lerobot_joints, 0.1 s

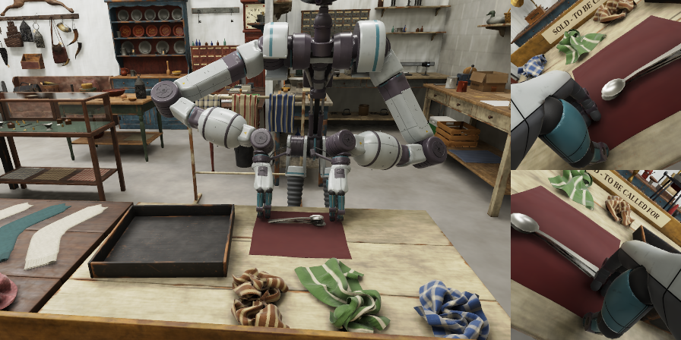R joints 62 62 -90 131 12 -69 86, 477 -199 820, -1 0 -100, 100 0 -1, 40, tips 22 27 153, 30 88 154, 6 88 154. L joints 30 33 -54 128 0 -89 60, 478 43 821, 0 0 -100, -100 0 0, 40, tips 21 -28 153, 30 -88 154, 6 -88 154. Torso joints 533. Base. Camera 1575 -107 1402, -93 -11 -36, -11 99 -2
{"right_j1.pos": 62.1, "right_j2.pos": 62.3, "right_j3.pos": -89.9, "right_j4.pos": 131.0, "right_j5.pos": 11.6, "right_j6.pos": -69.1, "right_j7.pos": 85.6, "right_grip.pos": 34, "right_thumb_x.pos": 21.5, "right_thumb_y.pos": 27.5, "right_thumb_z.pos": 153.3, "right_index_x.pos": 29.8, "right_index_y.pos": 87.9, "right_index_z.pos": 154.2, "right_middle_x.pos": 6.0, "right_middle_y.pos": 87.9, "right_middle_z.pos": 154.2, "left_j1.pos": 29.6, "left_j2.pos": 32.7, "left_j3.pos": -53.8, "left_j4.pos": 127.5, "left_j5.pos": -0.5, "left_j6.pos": -88.9, "left_j7.pos": 60.2, "left_grip.pos": 33, "left_thumb_x.pos": 21.0, "left_thumb_y.pos": -27.7, "left_thumb_z.pos": 153.5, "left_index_x.pos": 29.6, "left_index_y.pos": -88.1, "left_index_z.pos": 154.4, "left_middle_x.pos": 5.7, "left_middle_y.pos": -87.8, "left_middle_z.pos": 154.5, "t1.pos": 533.4, "forward.pos": 0.0, "left.pos": 0.0, "turn_left.pos": 0.0}

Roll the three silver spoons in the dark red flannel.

{"right_j1.pos": 62.2, "right_j2.pos": 62.2, "right_j3.pos": -89.9, "right_j4.pos": 130.7, "right_j5.pos": 11.9, "right_j6.pos": -69.0, "right_j7.pos": 85.5, "right_grip.pos": 27, "right_thumb_x.pos": 21.5, "right_thumb_y.pos": 32.5, "right_thumb_z.pos": 153.3, "right_index_x.pos": 29.9, "right_index_y.pos": 83.9, "right_index_z.pos": 154.2, "right_middle_x.pos": 6.0, "right_middle_y.pos": 83.8, "right_middle_z.pos": 154.2, "left_j1.pos": 29.6, "left_j2.pos": 32.8, "left_j3.pos": -53.8, "left_j4.pos": 127.3, "left_j5.pos": -0.8, "left_j6.pos": -88.6, "left_j7.pos": 60.2, "left_grip.pos": 25, "left_thumb_x.pos": 21.0, "left_thumb_y.pos": -33.7, "left_thumb_z.pos": 153.5, "left_index_x.pos": 29.6, "left_index_y.pos": -84.1, "left_index_z.pos": 154.4, "left_middle_x.pos": 5.7, "left_middle_y.pos": -82.8, "left_middle_z.pos": 154.5, "t1.pos": 532.8, "forward.pos": -0.1, "left.pos": -0.2, "turn_left.pos": 0.0}
